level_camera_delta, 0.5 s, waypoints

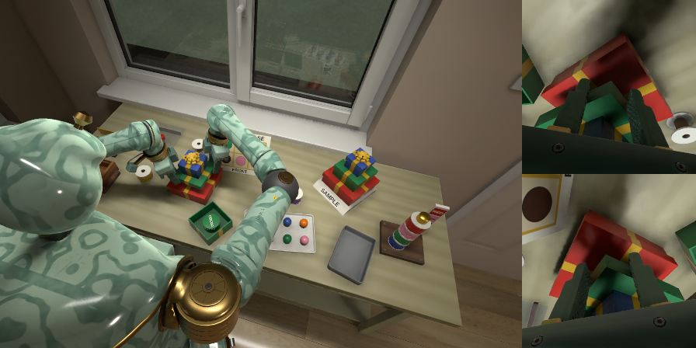R -124 747 605, -19 98 -7, 38 1 -93, 42. L -250 748 553, 19 98 8, -38 0 92, 40. Base. Camera 853, 4 79 61, 100 -6 0

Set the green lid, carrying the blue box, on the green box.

R549497385499528501497 L540497418500528499499 B500500500
